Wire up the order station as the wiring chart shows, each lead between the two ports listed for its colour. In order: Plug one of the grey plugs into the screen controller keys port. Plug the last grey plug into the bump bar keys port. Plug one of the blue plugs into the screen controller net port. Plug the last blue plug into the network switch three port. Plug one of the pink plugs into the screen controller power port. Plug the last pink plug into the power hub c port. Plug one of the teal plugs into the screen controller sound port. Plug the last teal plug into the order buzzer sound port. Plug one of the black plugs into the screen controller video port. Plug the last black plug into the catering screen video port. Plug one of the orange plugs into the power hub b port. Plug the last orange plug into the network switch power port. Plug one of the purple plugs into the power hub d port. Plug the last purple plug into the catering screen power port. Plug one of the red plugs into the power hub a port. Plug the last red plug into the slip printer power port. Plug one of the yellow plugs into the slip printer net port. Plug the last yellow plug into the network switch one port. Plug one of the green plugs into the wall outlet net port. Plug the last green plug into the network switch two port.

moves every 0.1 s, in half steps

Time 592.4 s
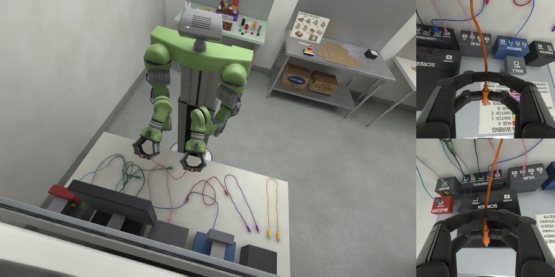C554 R456699361472564429593500463000t519492631i518505630m482511629r482490629e468728438 L513699347492564424600500490000t519505630i518496630m482490629r482511629e545721433

Re498502498
hold
hold
L500500502
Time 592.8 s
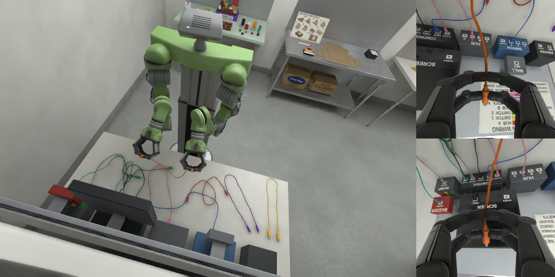C554 R457699361472564429593500463000t519492631i518505630m482511629r482490629e468728438 L513699347492564424600500490000t519505630i518496630m482490629r482511629e545721433

L500500504
L500500504
hold
hold
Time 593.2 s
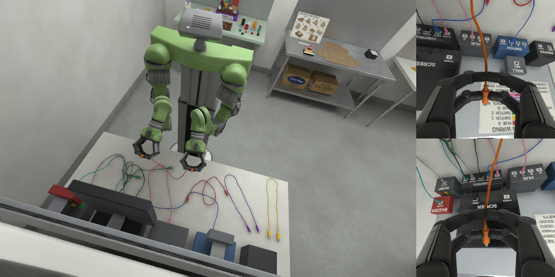C554 R457699361472564429593500463000t519492631i518505630m482511629r482490629e468728438 L512700348492564424600500490000t519505630i518496630m482490629r482511629e545721433

hold
hold
hold
hold
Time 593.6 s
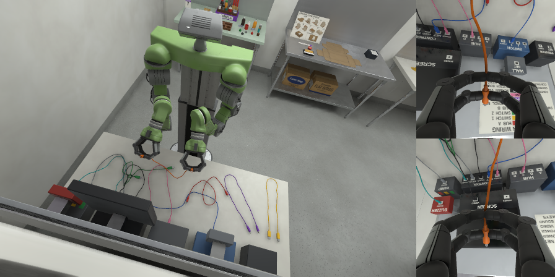C554 R457699361472564429593500463000t519492631i518505630m482511629r482490629e468728438 L512700348492564424600500490000t519505630i518496630m482490629r482511629e545721433

hold
hold
hold
hold
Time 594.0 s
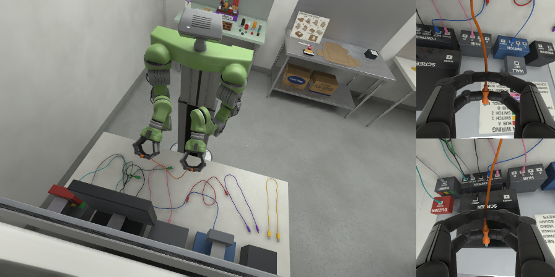C554 R457699361472564429593500463000t519492631i518505630m482511629r482490629e468728438 L512700348492564424600500490000t519505630i518496630m482490629r482511629e545721433

hold
hold
hold
hold
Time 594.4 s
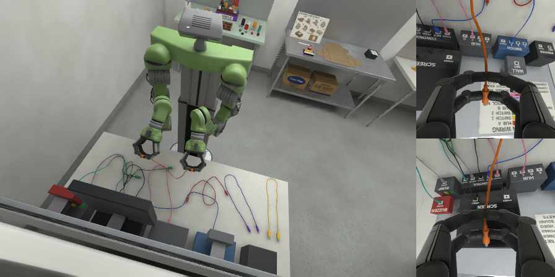C554 R457699361472564429593500463000t519492631i518505630m482511629r482490629e468728438 L512700348492564424600500490000t519505630i518496630m482490629r482511629e545721433

hold
hold
hold
hold
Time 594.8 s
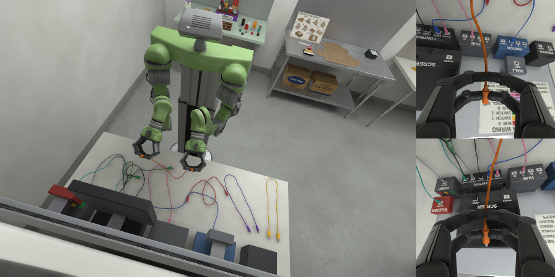C554 R457699361472564429593500463000t519492631i518505630m482511629r482490629e468728438 L512700348492564424600500490000t519505630i518496630m482490629r482511629e545721433

hold
hold
hold
hold
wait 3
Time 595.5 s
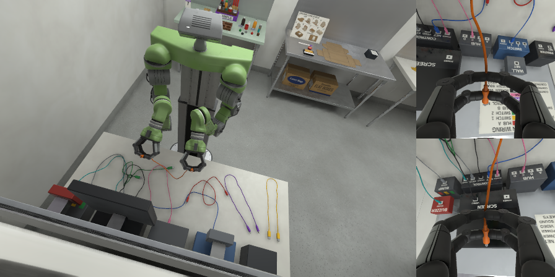C554 R457699361472564429593500463000t519492631i518505630m482511629r482490629e468728438 L512700348492564424600500490000t519505630i518496630m482490629r482511629e545721433

hold
hold
hold
hold
hold
hold
hold
hold
hold
hold
hold
hold
hold
hold
hold
hold
hold
hold
Li500532469
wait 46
B500502500
B500504500
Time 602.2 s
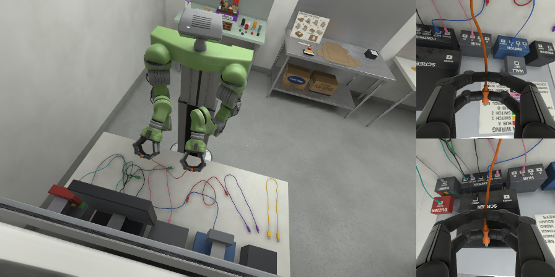C554 R457699361472564429593500463000t519492631i518505630m482511629r482490629e468728438 L512700348492564424600500490000t519505630i518496630m482490629r482511629e545721433

B500505500
B500506500
B500508500
B500509500
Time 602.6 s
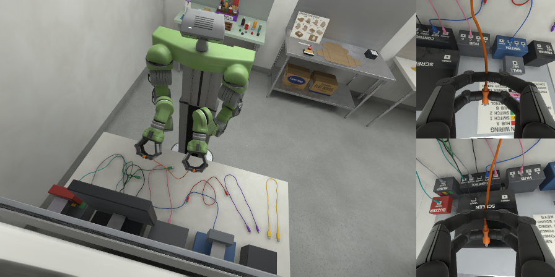C554 R459699360472564429593500463000t519492631i518505630m482511629r482490629e471728437 L515700347492564424600500490000t519505630i518496630m482490629r482511629e548721433

B500510500
B500510500
B500511500
B500510500
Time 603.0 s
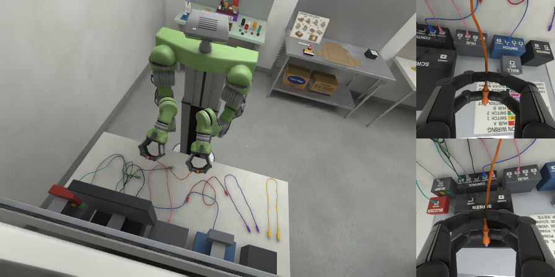C554 R464699359472564429593500463000t519492631i518505630m482511629r482490629e475728436 L519700346492564424600500490000t519505630i518496630m482490629r482511629e552721432

B500510500
B500510500
B500509500
B500508500
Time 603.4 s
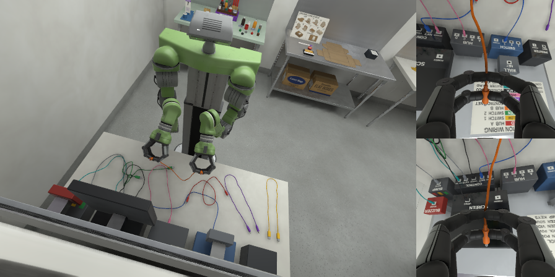C554 R468699358472564429593500463000t519492631i518505630m482511629r482490629e479728435 L523700345492564424600500490000t519505630i518496630m482490629r482511629e556721431

B500507500
B500505499
B500503500
hold
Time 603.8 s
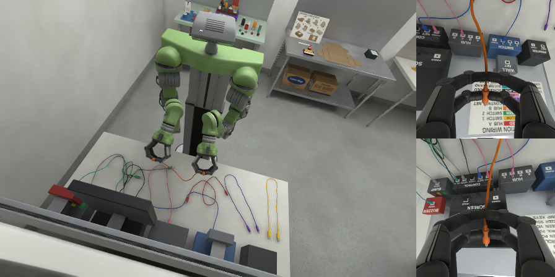C554 R470699358472564429593500463000t519492631i518505630m482511629r482490629e481728435 L526700344492564424600501490000t519505630i518496630m482490629r482511629e558721430

B500501500
B500502499
B500503500
B500505500
